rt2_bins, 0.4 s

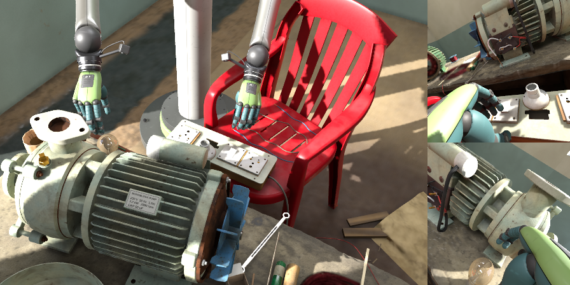R 666 -222 701, 15 14 -98, 99 -6 14, 80, tips 15 -1 124, 24 94 126, 6 94 125, -10 40 66, -21 39 60. L 522 162 570, 25 -27 -93, -97 -1 -25, 35, tips 15 -22 124, 21 -72 125, 4 -72 125, -12 -73 122, -28 -74 109. Camera 1549 82 1563, -68 1 -73, -1 100 2

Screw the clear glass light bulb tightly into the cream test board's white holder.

0 135 131 117 102 128 146 44 128 128 128 128 128 128 128 128 128 128 128 128 128 128 128 129 125 102 145 131 119 162 128 128 128 128 128 128 128 128 128 128 128 128 128 128 128
